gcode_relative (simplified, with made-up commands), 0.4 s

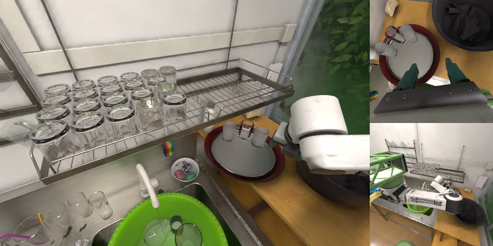R 773 -223 643, 34 -40 -85, -81 -59 -5, 69. Base. Head -15 38. Camera 526 172 1015, 76 -21 -62, -26 -97 0

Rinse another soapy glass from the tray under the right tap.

G91 G1 X30.4 Y-28.9 Z-46.0 A-9.9 B-6.2 C11.7 S68.9
